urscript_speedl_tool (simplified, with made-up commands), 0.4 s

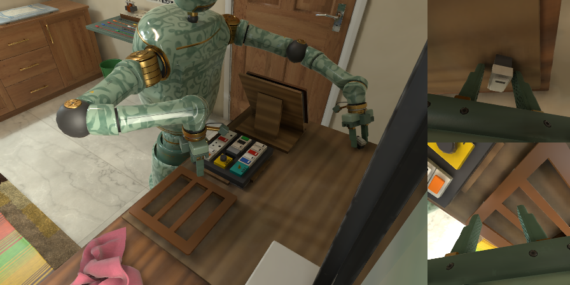R -58 629 648, 0 100 0, 34 0 -94, 57. L 558 707 850, 18 88 -43, 92 0 39, 44. Base. Camera 740, -1 64 77, 100 1 0

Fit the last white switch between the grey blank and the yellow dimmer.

right: speedl(in_tool([0.000, 0.000, 0.000, 0.00, 0.00, 0.00]), a=5)
right: rq_move(124)
left: speedl(in_tool([0.001, -0.001, 0.000, -0.01, -0.02, 0.00]), a=5)
left: rq_move(246)
set_base([0.000, 0.000, 0.000])
